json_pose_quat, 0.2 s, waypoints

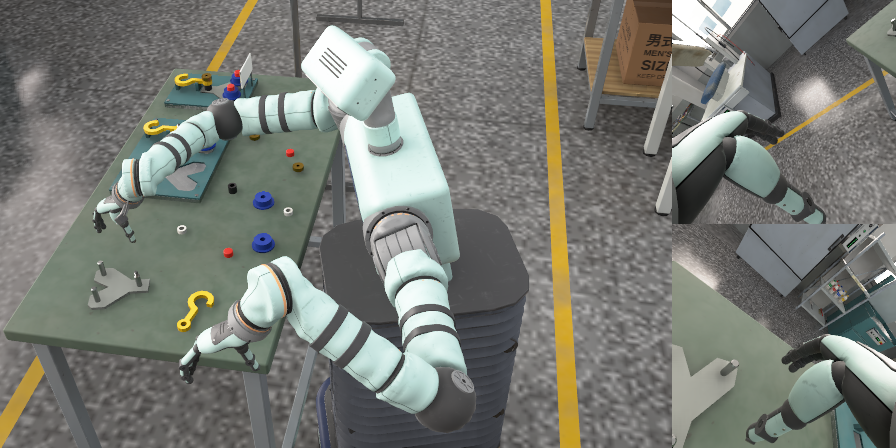R 640 -127 905, 0 0 -100, 84 -54 0, 74, tips 12 -4 105, 18 83 105, 3 83 106. L 392 428 1088, 0 0 -100, -100 0 0, 81, tips 13 10 103, 18 -89 104, 3 -89 105. Base. Camera 289 1173 2022, -8 -75 -66, -99 12 -2
{"right": {"position": [0.640, -0.127, 0.905], "rotation": [0.001, -0.879, -0.477, 0.000], "gripper": 0.074, "thumb": [0.012, -0.004, 0.105], "index": [0.018, 0.083, 0.105], "middle": [0.003, 0.083, 0.106]}, "left": {"position": [0.392, 0.428, 1.088], "rotation": [0.001, 0.707, -0.707, -0.001], "gripper": 0.081, "thumb": [0.013, 0.010, 0.103], "index": [0.018, -0.089, 0.104], "middle": [0.003, -0.089, 0.105]}, "base": [0.000, 0.000, 0.000]}

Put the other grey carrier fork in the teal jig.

{"right": {"position": [0.661, -0.044, 0.876], "rotation": [0.000, -0.852, -0.523, -0.003], "thumb": [0.012, -0.003, 0.105]}, "left": {"position": [0.392, 0.427, 1.088], "rotation": [0.000, 0.707, -0.707, 0.000]}, "base": [0.000, 0.001, 0.000]}
